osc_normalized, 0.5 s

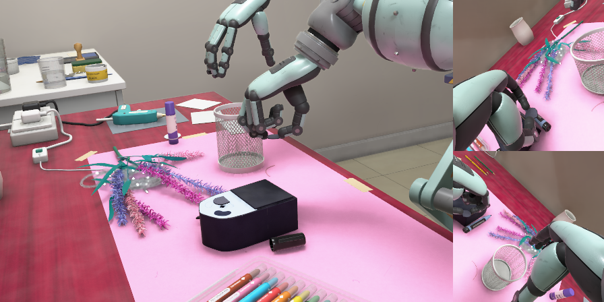R 439 -326 183, 0 0 -100, 100 0 0, 96, tips 15 -12 123, 21 106 124, 4 106 125, -13 107 122. L 526 -150 100, 3 -2 -100, -84 54 -3, 6, tips 18 -31 107, 19 -60 108, 6 -44 69, -10 -41 61. Camera 975 410 350, -51 -79 -34, -82 57 -7

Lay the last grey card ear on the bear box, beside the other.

[0.000, 0.000, 0.000, 0.000, 0.000, 0.000, -1.00, 0.000, 0.000, 0.000, 0.000, 0.000, 0.000, 0.000, 0.000, 0.000, 0.000, 0.000, 0.000, 0.610, 0.313, -0.044, -0.004, -0.001, 0.128, 0.91, 0.000, 0.000, 0.000, 0.000, 0.000, 0.000, 0.000, 0.000, 0.000, 0.000, 0.000, 0.000]
